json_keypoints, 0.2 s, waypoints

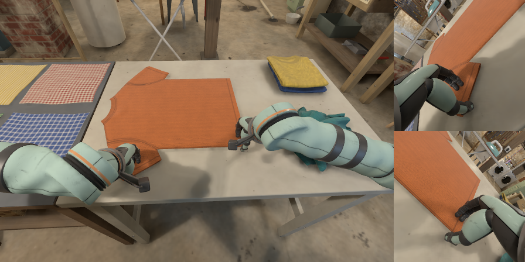R 520 -154 15, 0 0 -100, 100 0 0, 36, tips 13 15 105, 18 64 105, 3 64 105. L 445 138 15, 0 0 -100, -100 0 0, 35, tips 13 -16 104, 18 -64 105, 4 -64 105. Base. Head -3 35. Camera 220 -5 441, 63 -4 -78, -5 -100 1
{"right": {"points": [520.4, -154.1, 135.1, 492.3, -154.0, 15.2, 548.0, -154.0, 15.1], "thumb": [12.8, 15.4, 104.9], "index": [17.7, 63.7, 105.4], "middle": [3.5, 63.7, 105.1]}, "left": {"points": [445.0, 137.7, 134.7, 417.5, 137.6, 14.7, 472.7, 137.6, 14.7], "thumb": [12.7, -15.7, 104.2], "index": [17.7, -63.5, 105.1], "middle": [3.6, -63.5, 104.8]}, "base": [0.0, 0.0, 0.000], "head": [-0.052, 0.618]}

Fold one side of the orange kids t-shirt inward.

{"right": {"points": [521.5, -153.4, 133.0, 493.2, -153.1, 13.1, 549.2, -153.1, 12.9], "thumb": [12.6, 14.8, 105.1], "index": [17.7, 63.9, 105.4], "middle": [3.5, 63.6, 105.5]}, "left": {"points": [446.1, 137.7, 132.7, 418.4, 137.7, 12.7, 473.9, 137.7, 12.7], "thumb": [12.7, -15.4, 104.2], "index": [17.7, -63.7, 105.1], "middle": [3.6, -63.7, 104.9]}, "base": [-0.1, 0.1, 0.000]}
